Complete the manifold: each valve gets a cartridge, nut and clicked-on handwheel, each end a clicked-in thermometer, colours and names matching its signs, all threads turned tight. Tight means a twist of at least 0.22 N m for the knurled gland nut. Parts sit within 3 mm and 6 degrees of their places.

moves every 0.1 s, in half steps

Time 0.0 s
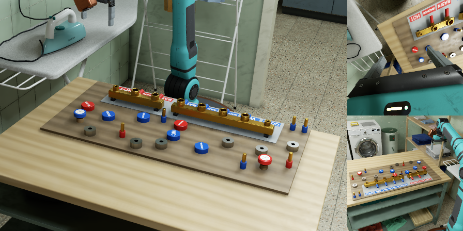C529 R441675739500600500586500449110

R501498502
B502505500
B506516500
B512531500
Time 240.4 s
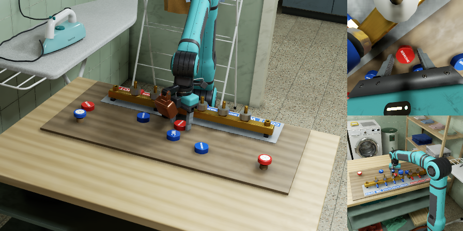C529 R520746679500600500572500431063

hold
R500498503500500500460
R499498501500500500460
R499498501500500500460
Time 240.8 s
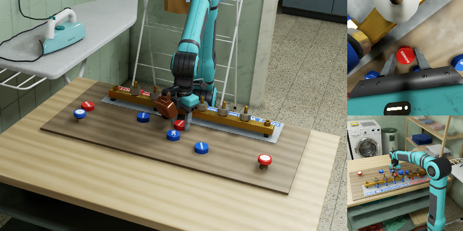C529 R520746679500600500572500431046

R499498501500500500490
R501498501500500500490
R501498501500500500490
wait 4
R500468503
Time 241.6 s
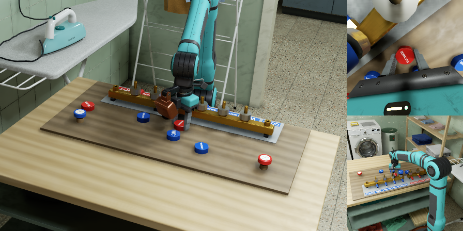C529 R521746679500600500572500431046

R498436504500496500500
R491398511499484499500
R481378521499468499500
R469372531500448500500
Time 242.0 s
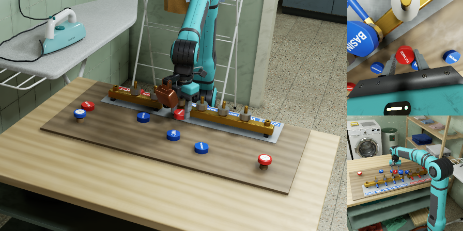C529 R519733680500600500578500437046

R459382538500430500500
R445414550500416500500
R430448565500406500500
R415480580500398500500
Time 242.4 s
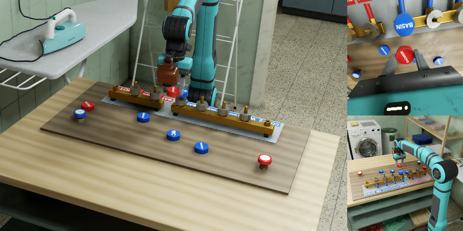C529 R511717688500600500598500478046

R403494590500394502500
R397500596500392502500
R395502597500396502500
R398504594502404500500
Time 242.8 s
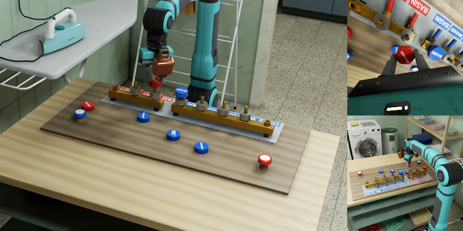C529 R496716701500600499595500532046

R406506588502412501500
R424504571502426501500
R446504552502442501500
R470502530501466501500
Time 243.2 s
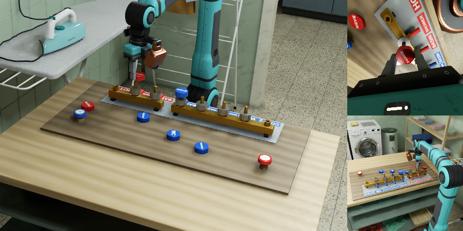C529 R480717716500600500565500576046

R486500515501484502500
hold
hold
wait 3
R503498500
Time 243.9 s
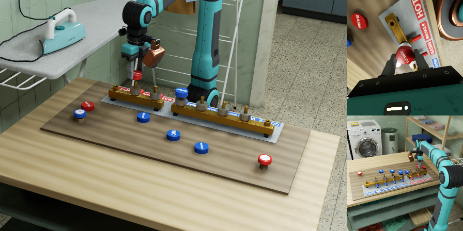C529 R478718718500600500559500580046

hold
R503498500
hold
hold
R501508502
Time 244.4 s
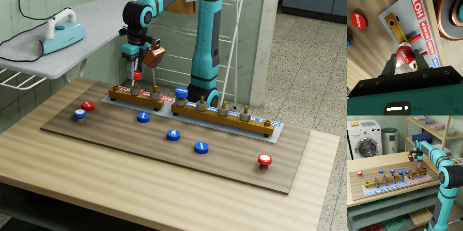C529 R478718718500600500559500580046

R503518500
R503524500
R502524499
R501524502
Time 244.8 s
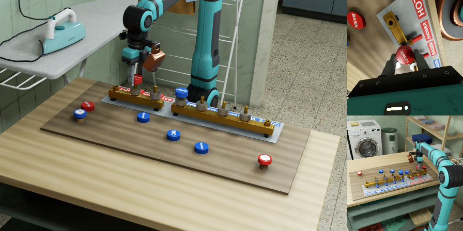C529 R479721717500600500559500580046

R501524502
R501528502
R501526502
R501526502
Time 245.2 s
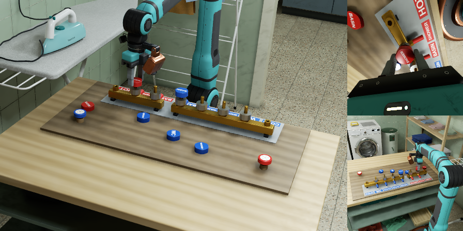C529 R478724717500600500560500580046

R501530502
R501530502
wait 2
R501518502
R501508502
R501500502
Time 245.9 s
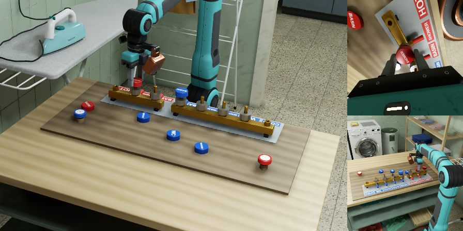C529 R478725717500600500559500580046

R501496502500500500500
R501494502
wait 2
R501494502500500500517
hold
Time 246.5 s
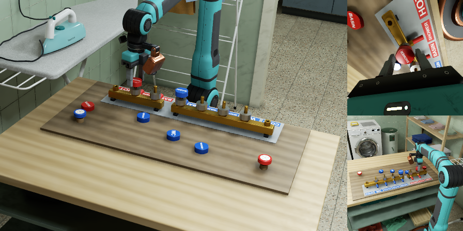C529 R478724717500600500559500580063

hold
hold
R501484502
R498460501
R482448496500502500500
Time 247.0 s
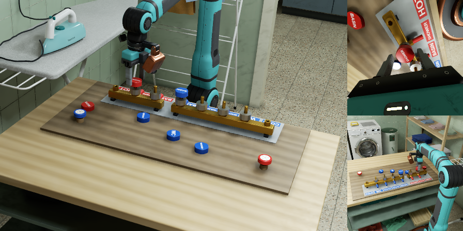C529 R478722717500600500559500580063

R454454489500504500500
R420476480500508500500
R391498472500510500500
R377522469500512500500
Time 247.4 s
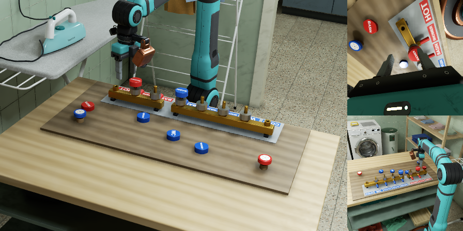C529 R470716715500600500562500579063

R375546469500512500500
R381564469501512502500
R389572472500512503500
R404564476500512503500
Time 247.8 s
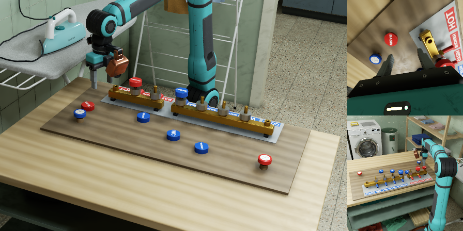C529 R446726709501600500568499573063

R429550482499510501500
R454530489
R477514494
hold
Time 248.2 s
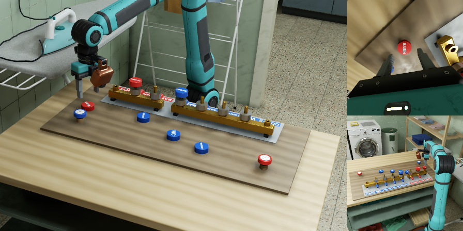C529 R436733706500600500571500570063

hold
hold
R503520500
R503540500500502500500
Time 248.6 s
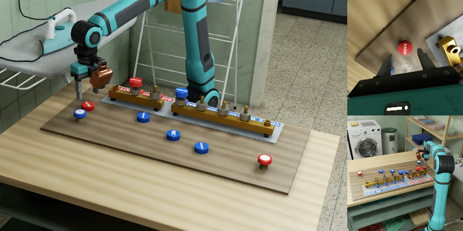C529 R436735706500600500571500570063

R501558501
R501558501
R501546501
R503532500
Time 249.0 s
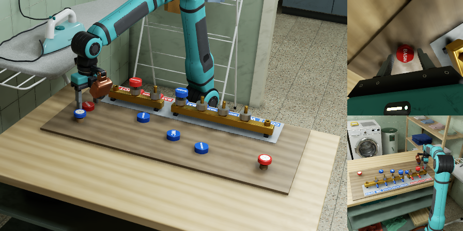C529 R436745706500600500572500570063

hold
R501506501
hold
R501498501501500501460
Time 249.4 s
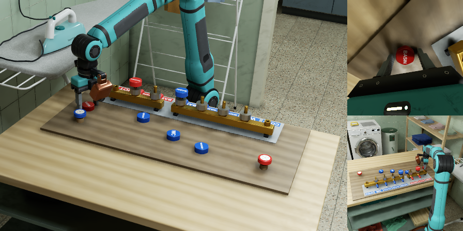C529 R436746706500600500572500570061

R501498501501500501460
R503496500500500500460
R501498501500500500490
R501498501500500500490
R501498501500500500490
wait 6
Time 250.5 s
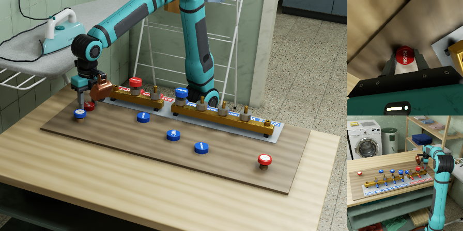C529 R436746706500600500572500570046

R503468500500504500500
R506440500500514500500
R523418502499540501500
R546414507499570501500
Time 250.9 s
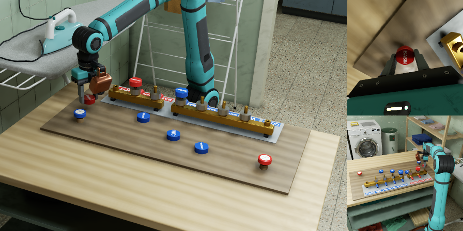C529 R438737706500600500580500560046

R575416507499594502500
R597418508500608500500
R609420508500616500500
R612424508500620500500
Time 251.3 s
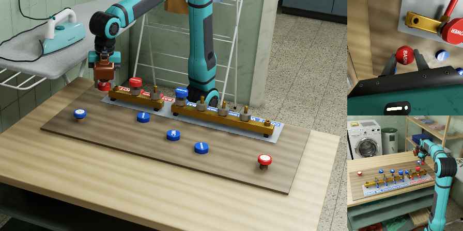C529 R453724707499600500600501500046

R612436509500622498500
R613452508498622498500
R617472510499620498500
R621486511500618500500
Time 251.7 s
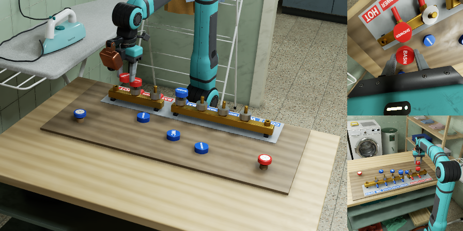C529 R473716709500600500576500435046

R621494511500616500500
R622498510500616500500
R606502508498612499500
R583508507498606499500
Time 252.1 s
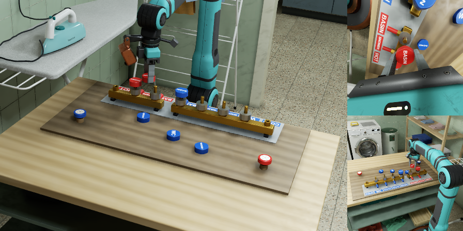C529 R492716710499600500519500402046

R553510504501584498500
R526506503500550498500
R510502502
hold
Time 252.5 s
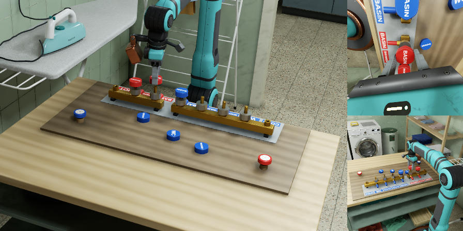C529 R497718710500600500489500401046

hold
hold
R500508502
R500518502
R500524500
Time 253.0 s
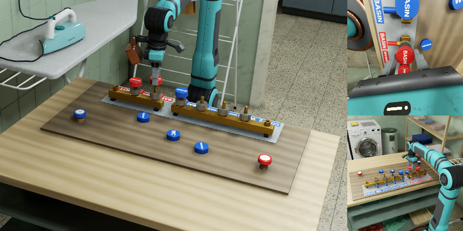C529 R497719710500600500489500401046

R500524500
R500522502
R500524502
R500526502
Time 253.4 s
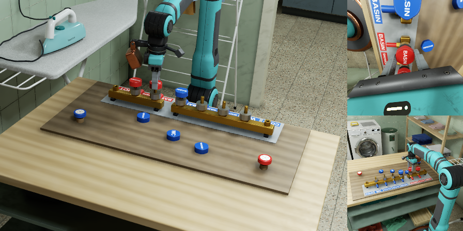C529 R497723710500600500489500401046

R500528502
R500524502
R500526500
R500528500
hold
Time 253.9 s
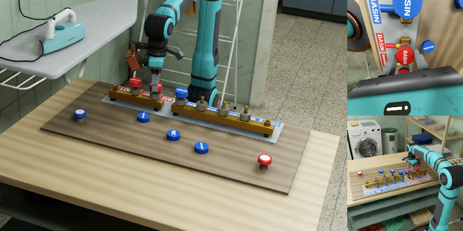C529 R497725710500600500489500401046

hold
R500518500
R500506502
R500500502
R500496502
R500494502
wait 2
R500494502500502500517
hold
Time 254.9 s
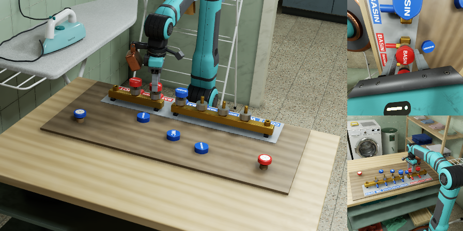C529 R497725710500600500489500401048

hold
R500496502500500500500
R500494502
R500472500500496500500
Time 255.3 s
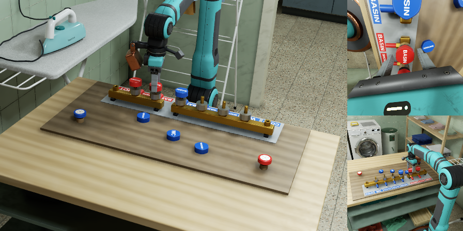C529 R497724710500600500489500401063

R497452494500490500500
R489448475500474500500
R477464450500456500500
R468496430500438500500
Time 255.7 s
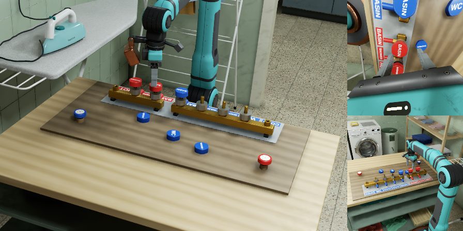C529 R494717705500600500506500400063

R463526421500426500500
R466558430500420500500
R472578442498420500500
R481578459498430499500
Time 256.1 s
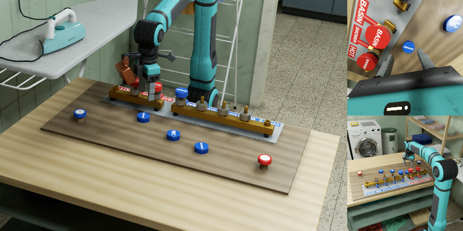C529 R489727693500600501550500413063

R487562473497444501500
R493534486499466502500
hold
hold
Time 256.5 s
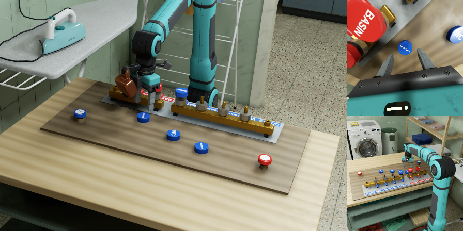C529 R487733690500600500566500425063

hold
hold
R502520501
R502542501
R502558501
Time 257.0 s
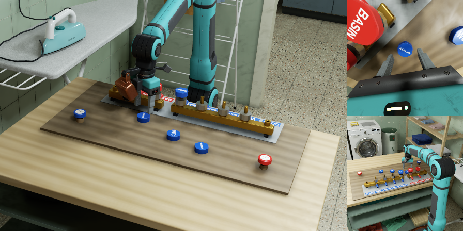C529 R488738690500600500566500425063

R499558502
R500546503
R499532502
R502516501
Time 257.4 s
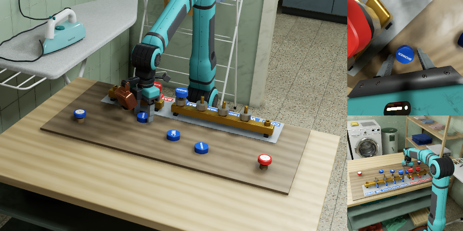C529 R487745690500600500566500425063

hold
hold
R500498503500500500460
R499498502500500500460
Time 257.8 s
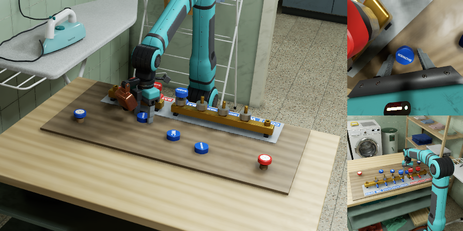C529 R488746690500600500566500425053

R499498502500500500460
R500498500500500500460
R502498501500500500490
R502498501500500500490
R502498501500500500490
hold
hold
hold
R500498503
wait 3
R502468501
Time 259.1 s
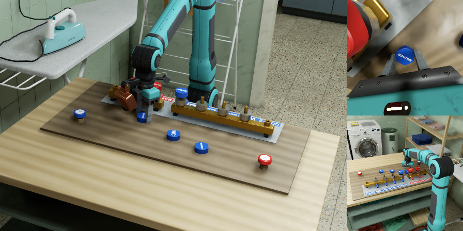C529 R488746690500600500566500425046

R503438503500498500500
R516412500498490499500
R534404501498480499500
R561404498500468500500
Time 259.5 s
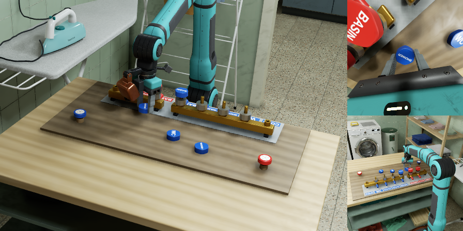C529 R490734690500600500570500428046

R583406497500458500500
R599412498500448500500
R604420497500442500500
R613446497500436500500
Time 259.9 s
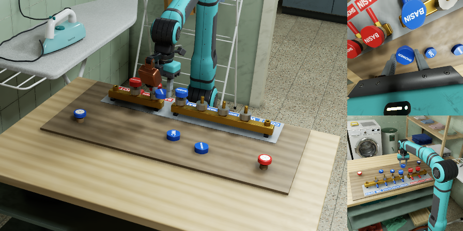C529 R505719689499600500587501450046

R622470495501432497500
R630488496501430497500
R635496495499430498500
R636502497500432498500
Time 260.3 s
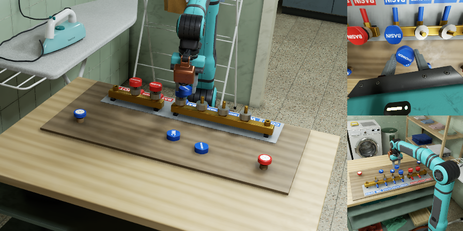C529 R526716688499600500599501489046

R636504495500434498500
R630506496500440498500
R619506496500446498500
R596506499500456498500
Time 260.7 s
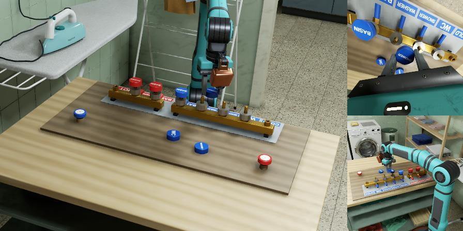C529 R548717687499600500597501525046

R568504499501466498500
R540502501501480498500
hold
hold
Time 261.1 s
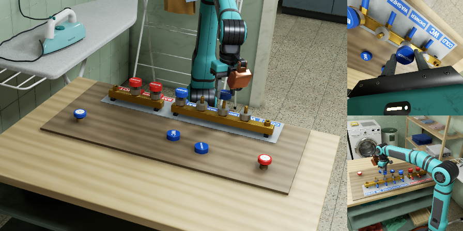C529 R558717686500600500592500540046

R499498502498500499500
R499498502
hold
hold
